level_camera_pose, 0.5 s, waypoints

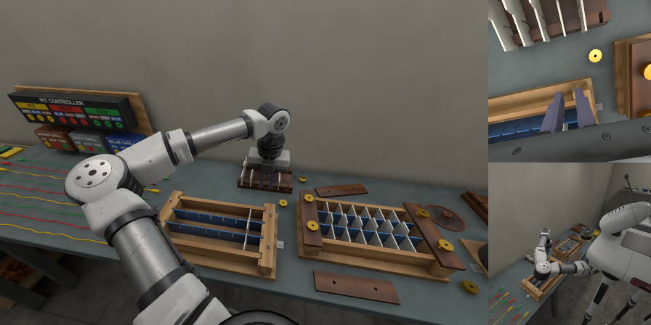R 70 418 413, 0 100 -1, 99 0 -17, 18. Base. Camera 1410, 0 63 78, 100 0 0
R517605353500600499599500483018 B500500500

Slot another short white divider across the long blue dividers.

R535608388500600500599500483018
